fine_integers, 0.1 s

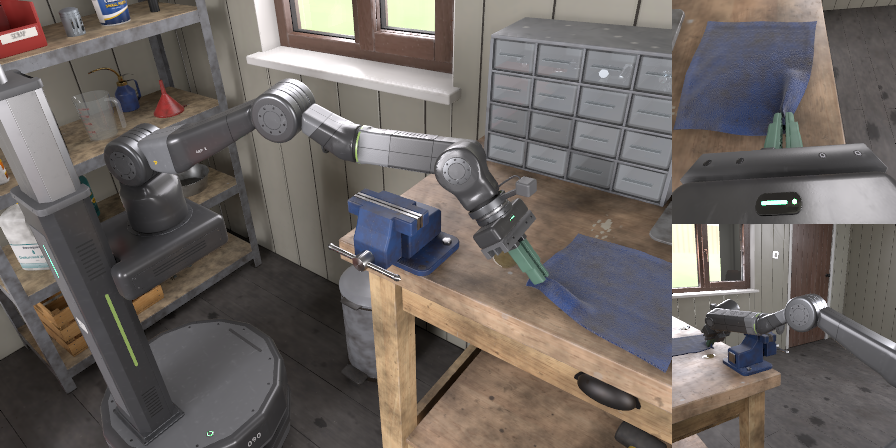R 268 -898 907, 4 -67 -74, -100 -5 0, 4. Camera -449 -1165 1506, 58 60 -55, 67 -74 -10
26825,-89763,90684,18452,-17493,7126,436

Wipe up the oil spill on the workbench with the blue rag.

28932,-86135,91307,19807,-18106,5916,0
